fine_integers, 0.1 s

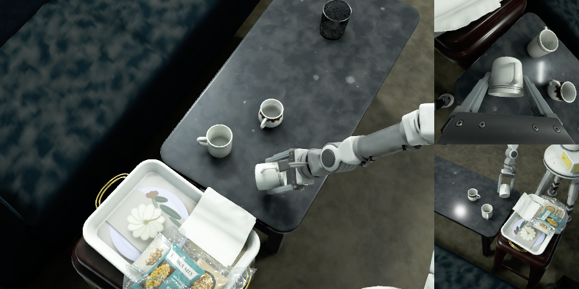R 496 109 75, 28 47 -84, 96 -16 23, 68. Camera 19 337 1268, 44 -8 -89, -20 -98 -1
49621,10860,7492,-21261,-19153,-8171,6762

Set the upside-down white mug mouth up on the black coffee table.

49845,10847,7705,-21129,-19682,-8008,5775
